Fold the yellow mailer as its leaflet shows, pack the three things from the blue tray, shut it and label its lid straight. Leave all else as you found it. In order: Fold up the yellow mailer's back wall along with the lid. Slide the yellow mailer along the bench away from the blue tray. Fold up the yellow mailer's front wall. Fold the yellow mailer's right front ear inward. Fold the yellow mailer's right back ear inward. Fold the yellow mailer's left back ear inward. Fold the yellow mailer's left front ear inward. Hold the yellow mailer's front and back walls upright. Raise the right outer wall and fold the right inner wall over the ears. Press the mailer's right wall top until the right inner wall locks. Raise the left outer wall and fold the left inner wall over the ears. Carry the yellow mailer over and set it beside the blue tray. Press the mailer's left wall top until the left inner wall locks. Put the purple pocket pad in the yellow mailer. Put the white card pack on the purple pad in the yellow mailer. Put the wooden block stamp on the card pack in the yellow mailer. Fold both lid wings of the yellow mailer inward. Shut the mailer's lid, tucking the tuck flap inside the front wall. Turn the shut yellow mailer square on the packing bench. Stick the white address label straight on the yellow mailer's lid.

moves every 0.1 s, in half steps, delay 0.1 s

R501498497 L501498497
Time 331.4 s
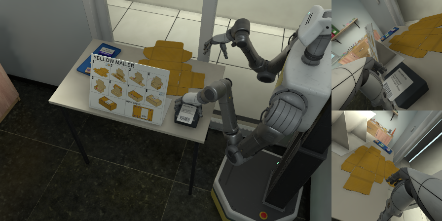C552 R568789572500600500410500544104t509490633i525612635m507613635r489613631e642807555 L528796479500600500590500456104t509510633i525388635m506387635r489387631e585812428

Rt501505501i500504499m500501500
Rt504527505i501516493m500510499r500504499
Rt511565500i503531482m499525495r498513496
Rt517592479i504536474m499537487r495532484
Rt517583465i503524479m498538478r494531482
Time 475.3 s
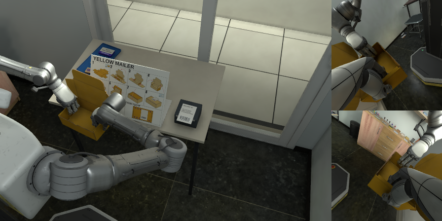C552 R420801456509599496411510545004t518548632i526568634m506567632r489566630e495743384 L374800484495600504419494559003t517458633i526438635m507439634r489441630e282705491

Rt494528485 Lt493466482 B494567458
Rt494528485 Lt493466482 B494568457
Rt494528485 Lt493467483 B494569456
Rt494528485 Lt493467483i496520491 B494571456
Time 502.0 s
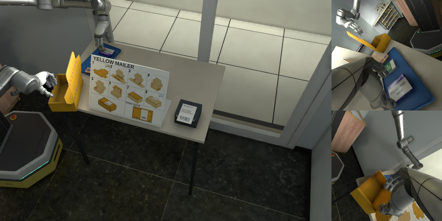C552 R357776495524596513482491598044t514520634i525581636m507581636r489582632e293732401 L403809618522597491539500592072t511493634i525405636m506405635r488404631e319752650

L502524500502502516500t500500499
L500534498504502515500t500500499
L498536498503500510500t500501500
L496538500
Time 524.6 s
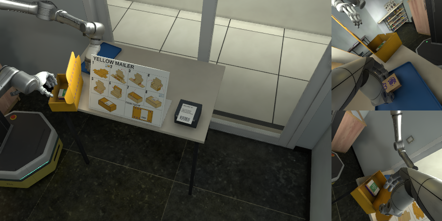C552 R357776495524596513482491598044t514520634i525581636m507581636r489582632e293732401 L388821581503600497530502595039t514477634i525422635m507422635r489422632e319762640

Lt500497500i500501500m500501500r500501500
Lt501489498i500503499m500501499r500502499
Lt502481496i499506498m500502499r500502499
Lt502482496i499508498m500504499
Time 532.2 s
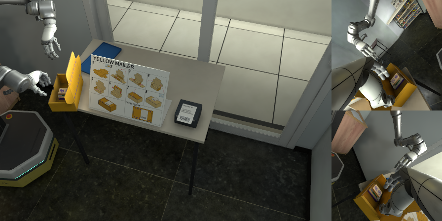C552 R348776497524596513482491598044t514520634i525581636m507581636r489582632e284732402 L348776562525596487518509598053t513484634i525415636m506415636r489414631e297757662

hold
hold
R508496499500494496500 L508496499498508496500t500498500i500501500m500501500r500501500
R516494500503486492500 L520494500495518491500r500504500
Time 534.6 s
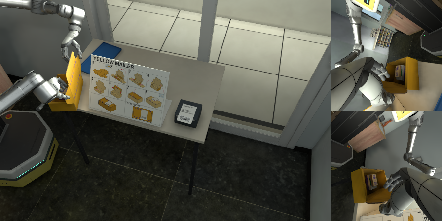C552 R371784497535587535443490581044t514520634i525581636m507581636r489582632e296742416 L373784560531585458570509570045t514479634i525419635m506418635r489418631e309757647

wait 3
R496496502500504502500t501505500i500496500m500496500r500496500 L496498500500496502500t501496500i500504500m500504500r500504500
R496496504500508502500t501506500i500494500m500494500r500494500 L494496497500490504500t501495500i500505500m500505500r500505500
R495498506502512504500t501506500i500494500m500494500 L492496495500484504500t501495500i500505500m500505500r500505500
R493498507502514504500t501505500i500494500m500494500r500494500 L491496493501480506500t500501500i500505500m500505500r500505500
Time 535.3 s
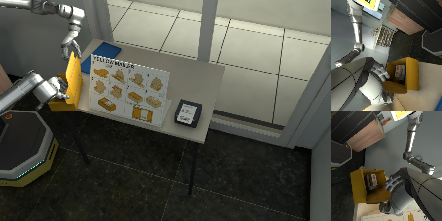C552 R371784497535587534445490583037t514524635i525577636m507577636r489578632e296742416 L373784560532586459568510573039t514477634i525422635m506422635r489421631e309758648

R493496507500516504500t501505500i500494500m500494500r500494500 L491498493501478506500i500505500m500505500r500505500
R493496505499516506500t500500499i500494500m500494500r500499500 L491498493501478506500i500505500m501505500r500505500
R493496507501516506500i500494500m500494500 L491496493499476508500i500505500m501505500r500499500
R493496507501518506500i500494500m500494500 L491496493499476508500i500505500m500505500
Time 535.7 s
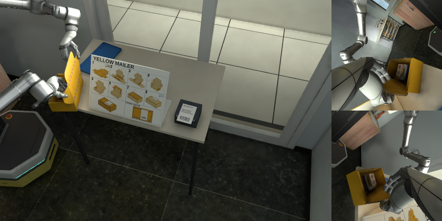C552 R370784498535589530455488589026t515527635i525570636m507570636r489573632e294742414 L371784558534588465555512583034t514479634i525428636m506428635r489427632e306759650

R493498507499518506500i500494500m500494500 L491498493499476506500i500505500m500505500
R493498505499518506500t500501500i500494499m500494499 L491498491501476506500i500506500m500505500
R493498505499518506500i500493499m500494499 L489496491501476506500i500506500m500505500
R493496507501516506500m500495500 L489496491501476508500i500506500m500505500
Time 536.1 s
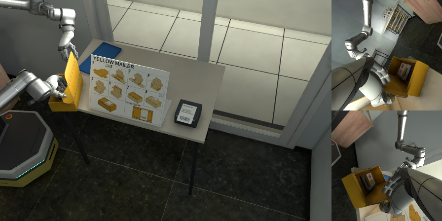C552 R370784500534590525468486594021t514524634i525562636m507562636r489574632e293742413 L370784557534590472539514591030t513480634i525435636m507434635r489425631e304761651

R493496507502516504500i500496500m500495500 L491498491499476508500i500506500m500505500
R493498507500518504500t501505500i499500500m500501500r500499500e498492496 L493498491499476506500i500506500m500505500
R493496509499518506500t501511498i499498499m500500499 L491496489499476506500i500505500m500506500
R493496511501520508500t501516497i499496498m500499499r500498499 L491496489499476508500t501492499i499502499m500501499r499500500
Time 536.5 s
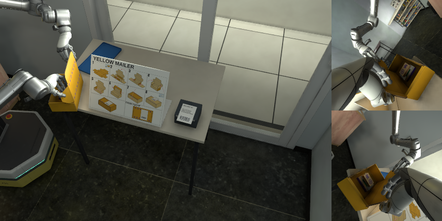C552 R369784501534592521481485597017t514524634i525557635m507557635r489573631e292741411 L369784555534592478521516596023t513481634i525442636m507441636r489425631e302763651

R492498515503520508500t501517496i499495497m500497498r499498499 L492496485499476508500t501487498i499504497m500500498r499501500
R492496517503520506500t501515497i499495499m500496499 L492498483499478508500t502482497i499505497m500501498r500502500
R492496517503516506500t501511497 L492498485497484506500t501483497i499504498
R490498515502512504500t500508498i500497500 L491498487498488504500t501486497i499504499m500503500r500502500
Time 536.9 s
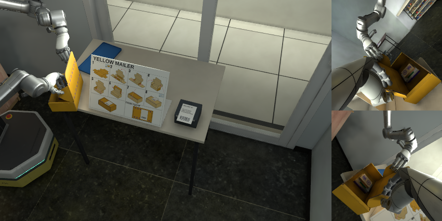C552 R368783503531593517496483598002t516535633i523552633m507555634r488571631e291740411 L367783553531593483503517599012t515474634i524448633m507443634r489426631e301766649

R489502511500506500500t500509498i500496499m500496499 L489502491500494500500t500490498i499504500m500503500
R485506508498500498500t500509498i499495498 L487508494504500498500t500492498m500503500r500502500
R489506505t500510497i499495498 L488506497t500491498i500505499m499503500
R494502503498500498500t500511497i499494498 Lt500490498m499503500
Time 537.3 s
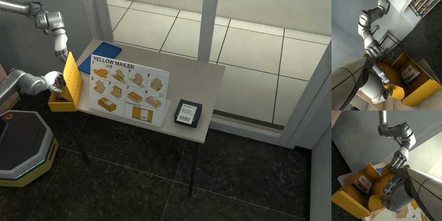C552 R366784505531594516502483599000t516536633i524551634m507552634r488571630e290742411 L365784551531594485498517599001t516466633i523451634m507447634r489428631e300769648

Rt500511497 Lt500489498i499505498m500503500r500502500
Rt501511497m499497500 Lt501488497m500504499
Rt501511497 Lt501487497i498505498m500504499
R496500502t501512497 L496500500t501487497m500504499r500502500
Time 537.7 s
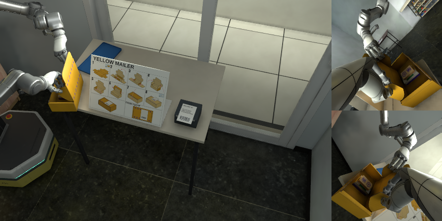C552 R365785505531594515502484599000t516536633i524550634m507552634r488571630e290742411 L365785551531594485498516599000t516466633i524452634m506449635r489431631e300769648

R492506501496496496500t501512497 L492506499502504496500t501487497
R488510501496494496500t501512497 L490508499505506494500t501487496
R492508501498496498500t501512497i498494498 Lt501487496r500502500
R498506502498498500500t501511496 L498504500t501487496
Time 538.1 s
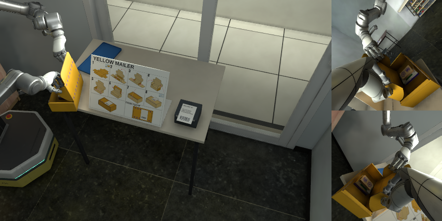C552 R364785505533593514499485599000t516536634i524551634m506552635r488571630e290742410 L364785551533593486500515599000t516466634i524452634m507449635r489432631e300769648

Rt501511496
Rt501511496i499493497m500497498
R498506502500500496500t501511496 L498504500500500496500t501488496r500501500
R490510501501500490500t500512497m500498499 L490508497499500488500
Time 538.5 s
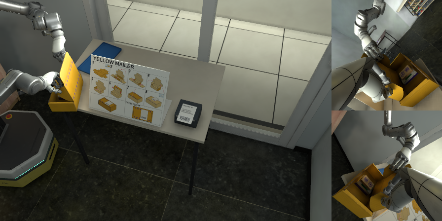C552 R364785505534593514498486599000t516536633i524550634m506551635r488571630e289742410 L363786551533593486501514599000t516465634i524452634m507449635r489434631e299769648

R482514502500500482500t500511497 L485512494500500482500
R480518502501500476500t500512497r500501501 L481516494500500478500
R478520502501500474500t501512497 L479518494499500474500t501487497r500501500
R480522502499500474500t501512497r500499500 L480518496499500474500
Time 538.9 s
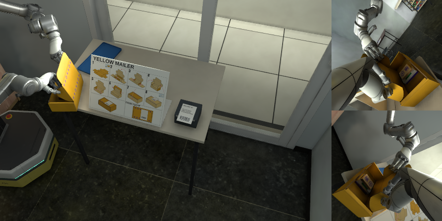C552 R361787505544588514497486599000t516536633i524550634m506551635r488571631e284746408 L361787550544589487502514599000t516466633i524452634m507450635r489435631e295773649

R481522504499498474500t501512497 L482520498501502474500
R482522502501498474500t501511497i498493497 L482522498501502474500
R482524500501500474500t501512497 L482522498501500474500t502487496r500501500
R484524502501500474500t501512496 L484522498499500474500
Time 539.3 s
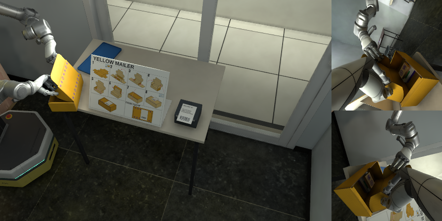C552 R358790506560578514494487599000t516536634i524550634m506551635r488570631e275755407 L357790549560579486505513599000t516466634i524451634m507451635r489436631e285781649

R484524502499500474500t501512496 L484522498499500472500
R486524500499500474500t500511497 L484522500501500472500
R486526500499500472500t500511497 L486524500501500472500t502487496i498506497r500501500
R488526501499500472500t500512496 L486524498501502474500
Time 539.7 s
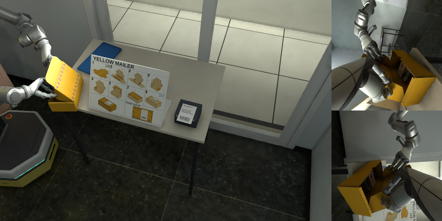C552 R354794506574566514492488599000t516536633i524551634m506551635r488570631e264767408 L354794549574565487507512599000t516466634i524451634m507451635r489437631e273789648

R490526501499500472500t500512496 L488524499501502474500
R492526501501500474500t500512496 L490524499499500472500
R492526501501500474500t500512497 L490524499499500474500
R492524499499500476500t500511497 L490522501501500476500t502488497i499508497r500501500
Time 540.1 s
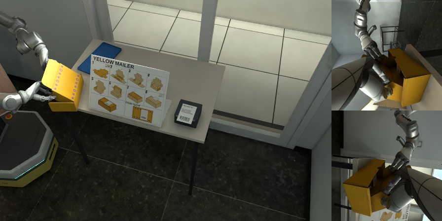C552 R352798506585550514489490599000t516536633i523550634m506551635r488570631e253777412 L352798549586550486510510599000t516465633i523450634m507451635r489438631e260795645

R494520499498500480500t500512497i499492496m500499499 L492518499502500480500
R498512502t500512496 L496510500
Rt500512496
Rt500511497
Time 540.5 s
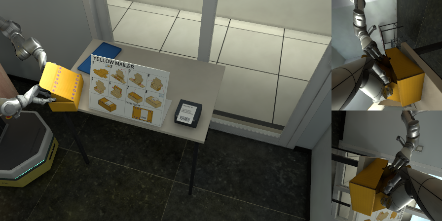C552 R351801506591538514488491599000t516536633i525550634m506551634r488570631e245783416 L351801549591539487511508599000t516466634i524451634m507451635r489438631e252799643

Rt500511497i497492497
Rt500507498i498495498m500499500
R502502502500500498500t500501500i500499500m500499500
Rt500500499i501503501m500501500r500501500
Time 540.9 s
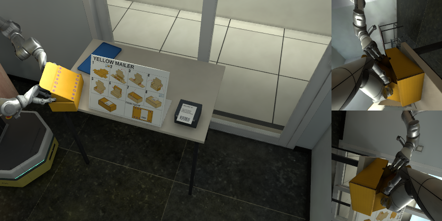C552 R351801506591538514488491599000t516534634i524549634m506551634r488570631e245783416 L351801549591539487511508599000t516466634i524451634m507451635r489438631e252799643

R500502500500500498500t500501499i501503500
R500500500500500496500t500501499i501505501m500502500r500502500
Rt500501500i501503500m500502500r500502500
R500500500498500496500t500498500i501505499m500505500r500504500
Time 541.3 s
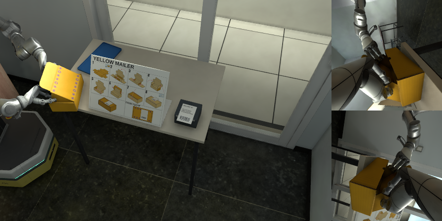C552 R351801506592536514488491599003t516532633i524549634m506552634r488572631e244784417 L351801549591538487511508599000t516466634i524451634m507451635r489438631e252799643

Rt499494501i502515502m500512501r500508500
R490496499t498489500i502521501m500517501r500510500 Lt503486496m500501499r500501500
R471486493500500502500t498488500i501521501m500518500r500511500
R455480487500500504500t498489500i499517500m500515500r500511500 L498500500
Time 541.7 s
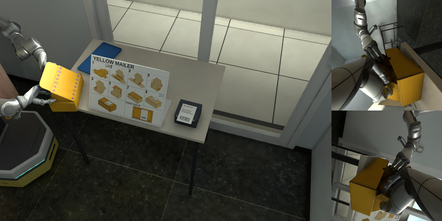C552 R350801505593535514488492599027t514524634i526566635m506568635r488582631e243785417 L351801549591538487511508599000t516466634i524451634m507450635r489439631e252799643

R452478483502502504500t498490500i499514500m500513500r500511500
R460480475501502506500t498490500i499512500m500512500r500511500
R476488459501504508500t498490500i499511500m500511500r500511500
R493494439501508508500t498490500i499511500m500511500r500511500
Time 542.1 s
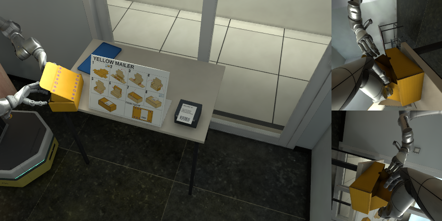C552 R341797501591539513489491599059t512510634i525585635m506585635r488596631e236781412 L351801549591538487511508599000t516466634i524451634m507450635r489439631e252799643

R497498417503512510500t498489500i500511500m500510500r500510500
R500496413503512512500t498489500i500511500m500511500r501511500
R501494434501512512500t498489499i500510500m500511500r501511499
R506490462501514512500t499490498i500510500m500511500r500511497
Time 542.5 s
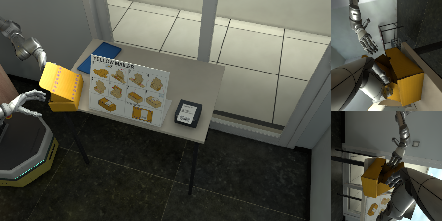C552 R341797484588546507498489599087t510496634i525599635m506599635r489611631e230771403 L351801549591538487511508599000t516466634i524451634m507450635r489439631e252799643

R509482489502518516500t499490496i500510500m500510500r500510495e506520515
R513474508504522521500t499490495i500510498m500510499r500509494e521534527
R515470514505524525500t499490495i500509497m500510498r500508494e537538532
R516468516505526527500t499494497i500505497r500506496e553534532
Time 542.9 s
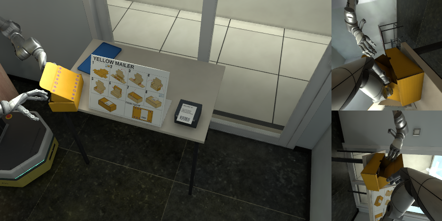C552 R343793481581558496513487598104t508483629i525612635m507613635r489623625e231772404 L351801549591538487511508599000t516466634i524451634m507450635r489439631e252799643

R518468516505528527500t500499499r500503499e565528531
R519468514505528527500m500501499r500500501e573520530
R519468514505526527500t500502501r500498501 Lt504486496r500501500
R519468514505526527500t500502502r500497502 Lt504486496
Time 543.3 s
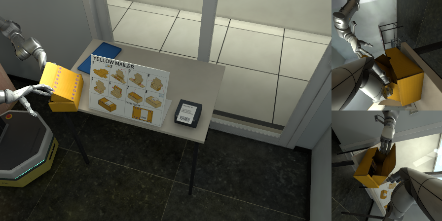C552 R347788484566574484535488593104t508481628i525613635m507618633r489627623e244778411 L351801549591538487511508599000t516466634i524451634m507450635r489439631e251799643

R519468514505528527500t500503502r500497502 Lt504486496
R521470514503528527500r500497502 Lt504486496r500501500
R520472516503526527500t500503501r500497502 Lt504486496
R520478518505526527500r500497502 Lt504486496i498508496
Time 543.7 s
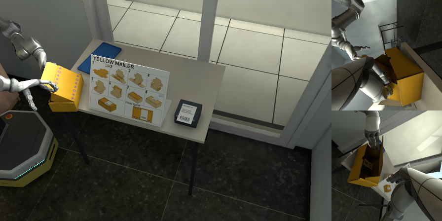C552 R351782486546585475555494583104t508483630i525613635m507618632r489623626e262778418 L351801549591538487511508599000t516466634i524451634m507450635r489441631e251799643

R517486526505526527500r500497502 Lt504487496r500501500
R519494532505526527500r500497501 Lt504486496
R518500536505526527500r500497501 Lt505486496i495508496
R518504536505528527500 Lt505486496r500501500
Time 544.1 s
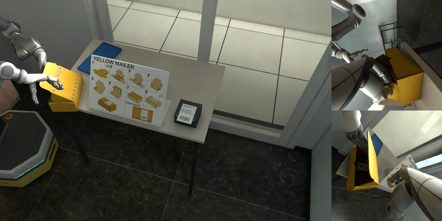C552 R354780493519594472572506569104t508485630i525613635m507618632r489619628e283776430 L351801550591538487511508599000t516466634i525452633m507450635r489442631e251799643

R518504536505528527500 Lt505486496
R520504536505526527500 Lt505486496i500507497
R520506536505526527500e553470534 Lt505486496i501506497r500501500
R518506538507526525500e553452514 Lt505486496i500507497
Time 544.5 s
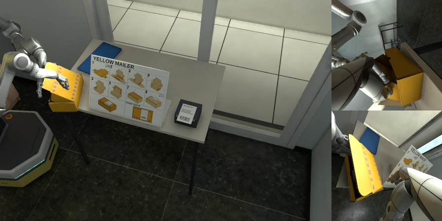C552 R358782500496596474581518555104t508485630i525613635m507618632r489618628e292775440 L351801549591538487511508599000t516465633i523451634m507450635r489442631e251799643

R518506534507526525500e551446508 Lt505487496i498508496
R519506532505526525500e549446512 Lt505487496r500501499
R519506532505526527500e547446513 Lt505487496
R518506534507526527500e543446515 Lt505487496
